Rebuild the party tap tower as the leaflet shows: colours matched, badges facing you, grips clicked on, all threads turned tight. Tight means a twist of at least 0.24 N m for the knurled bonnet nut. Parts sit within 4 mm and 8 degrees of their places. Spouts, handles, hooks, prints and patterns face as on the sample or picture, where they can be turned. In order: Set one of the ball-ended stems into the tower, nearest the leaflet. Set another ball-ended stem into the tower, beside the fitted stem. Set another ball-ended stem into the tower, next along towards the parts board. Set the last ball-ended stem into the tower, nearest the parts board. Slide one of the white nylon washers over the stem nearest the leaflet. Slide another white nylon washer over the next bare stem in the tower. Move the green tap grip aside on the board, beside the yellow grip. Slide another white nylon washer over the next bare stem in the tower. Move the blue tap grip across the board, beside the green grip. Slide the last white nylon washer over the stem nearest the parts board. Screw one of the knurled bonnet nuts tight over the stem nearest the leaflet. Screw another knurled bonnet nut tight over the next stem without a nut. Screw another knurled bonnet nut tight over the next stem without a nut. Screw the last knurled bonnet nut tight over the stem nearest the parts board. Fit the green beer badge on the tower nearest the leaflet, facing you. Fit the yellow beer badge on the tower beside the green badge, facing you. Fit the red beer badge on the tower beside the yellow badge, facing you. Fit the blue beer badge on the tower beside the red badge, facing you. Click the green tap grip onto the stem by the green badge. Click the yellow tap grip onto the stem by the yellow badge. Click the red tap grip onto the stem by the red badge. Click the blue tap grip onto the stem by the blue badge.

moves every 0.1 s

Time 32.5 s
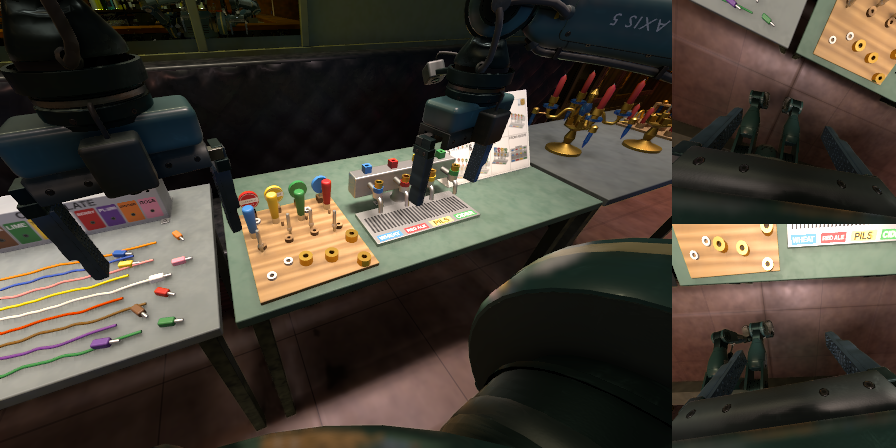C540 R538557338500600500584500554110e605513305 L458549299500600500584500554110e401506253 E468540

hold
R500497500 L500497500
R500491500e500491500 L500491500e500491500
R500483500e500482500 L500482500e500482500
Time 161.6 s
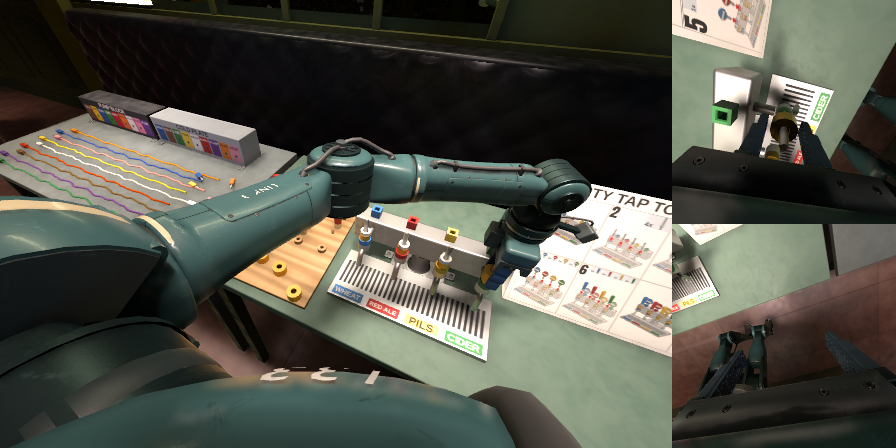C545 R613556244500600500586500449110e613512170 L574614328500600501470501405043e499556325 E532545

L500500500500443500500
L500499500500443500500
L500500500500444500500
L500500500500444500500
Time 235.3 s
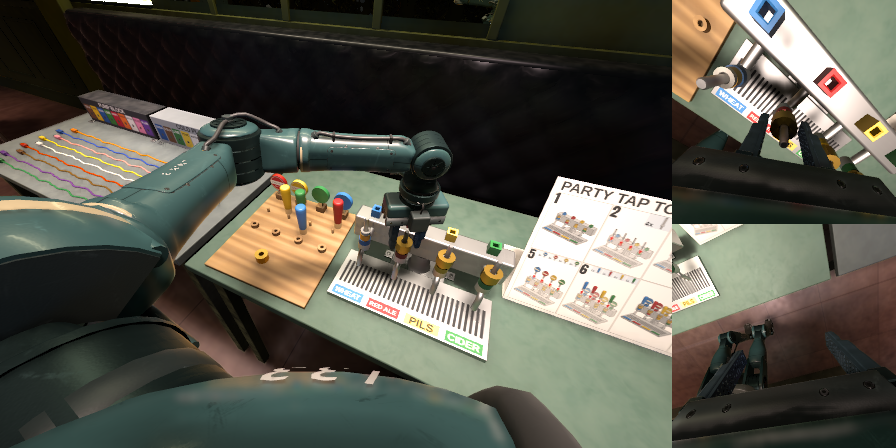C545 R613555244500600500586500449110e613512170 L535613347500600500598500517042e460555341 E532545

L500500500500443500500
L500500500500444500500e500504499
L500500500500444500500
L500500500501443500500
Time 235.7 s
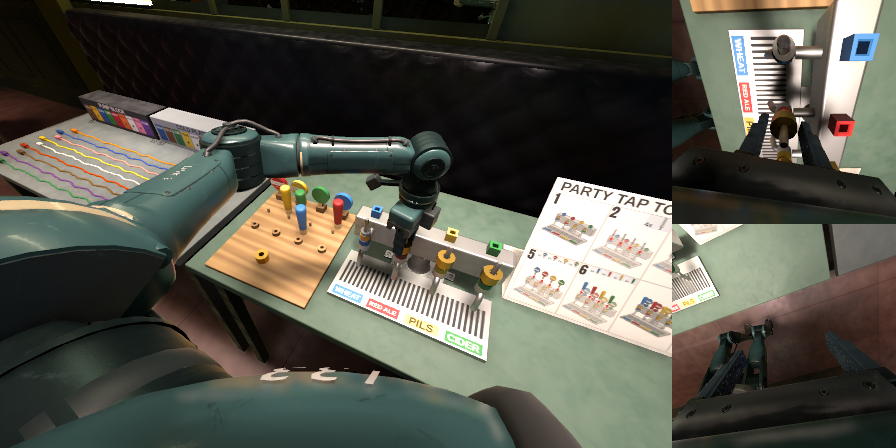C545 R613556244500600500586500449110e613512170 L534613347500600500554500584042e460557340 E532545

L500501500500456500500e500501500
L500500500500478500500
hold
hold
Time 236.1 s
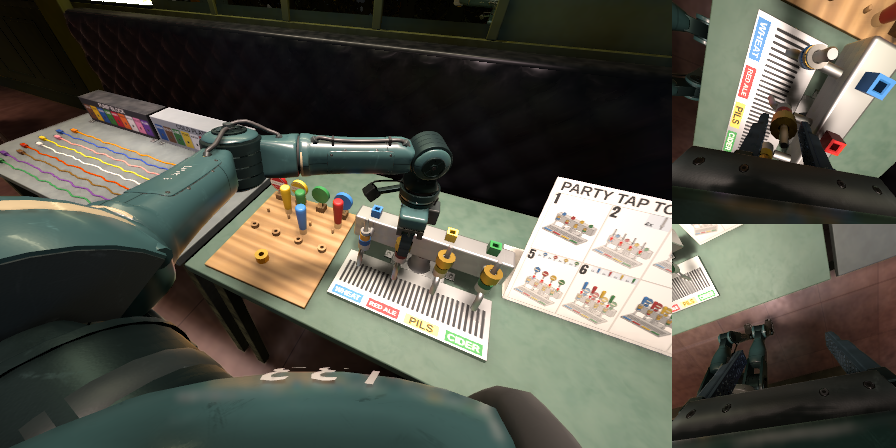C545 R613556244500600500586500449110e613512170 L534613347499600500527500596042e460557340 E532545

L500500500500500500481
hold
hold
L500500500
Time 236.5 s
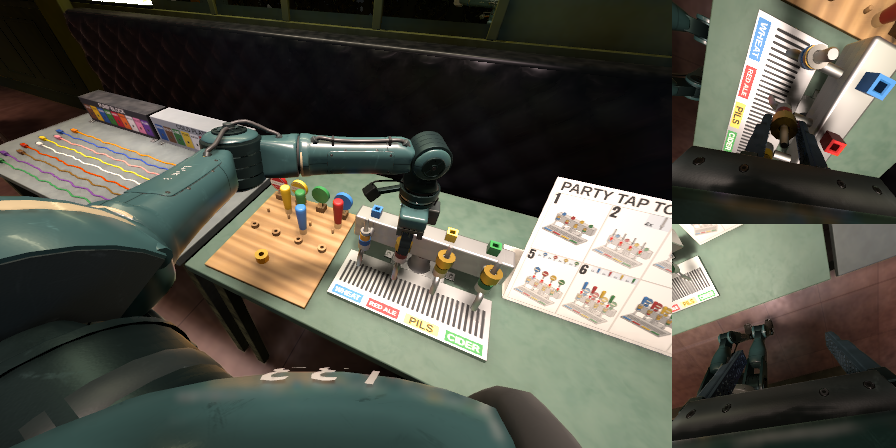C545 R613556244500600500586500449110e613512170 L534613347499600500526500596034e460557340 E532545

L500500500500513500500
L500500500500534500500
L500500500500550500500
L500500500500556500500
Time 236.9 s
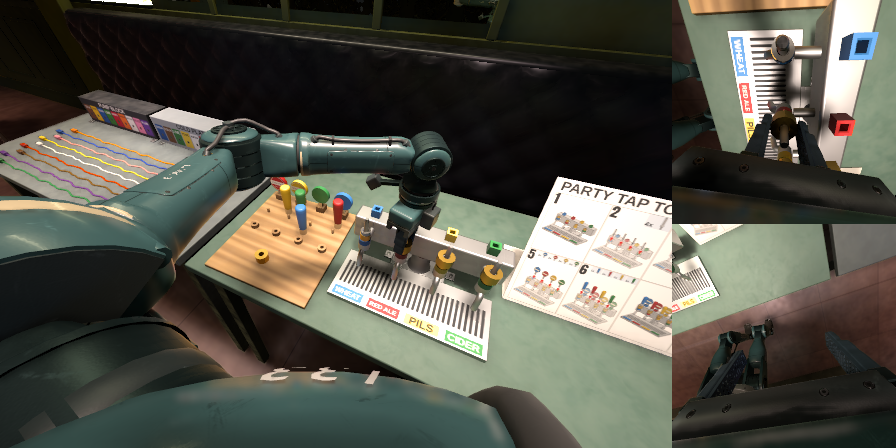C545 R613556244500600500586500449110e613512170 L534613347499600500571500570034e460557341 E532545

L500500500500557500500
L500500500500557500500e500494501
L500500500500556500500
L500500500500556500500
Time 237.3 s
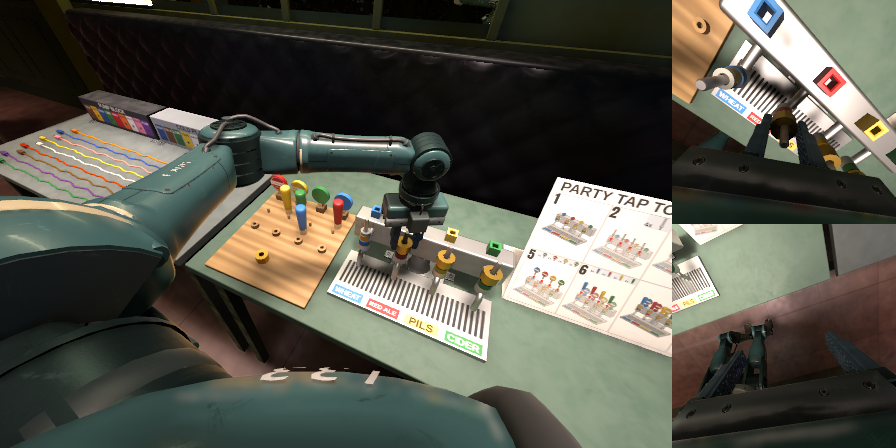C545 R613556244500600500586500449110e613512170 L534613347500600500600500496034e460555341 E532545

L500500500500556500500
L500500500500557500500e501495501
L500500500500557500500
L500500500500556500500
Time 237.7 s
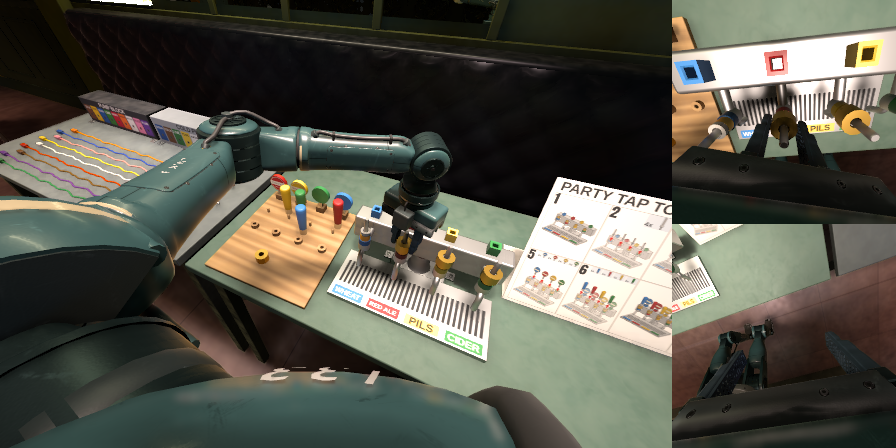C545 R613556244500600500586500449110e613512170 L534613347500600500565500424034e460554341 E532545

L500500500500556500500
L500500500500557501500e502493501
L500500500500557501500
L500500500500557500500
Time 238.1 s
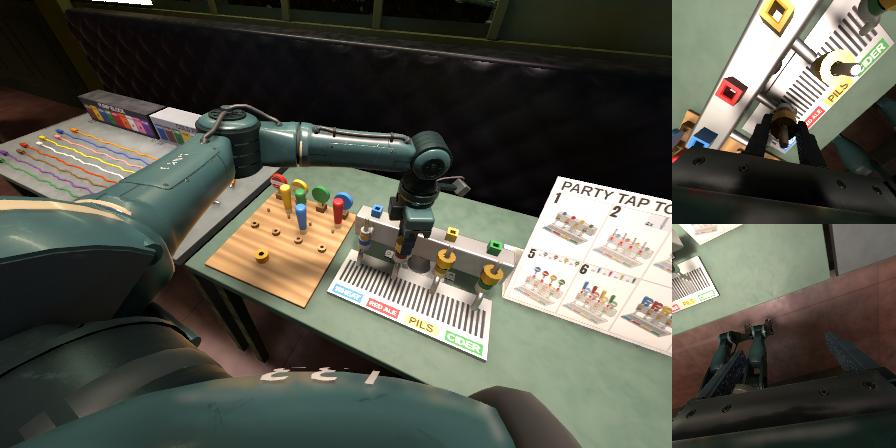C545 R613555244500600500586500449110e613512170 L535613347500600500488500401034e460551341 E532545

L500500500500556500500
L500500500500556500500
L500500500500556500500e500496500
L500500500500557500500
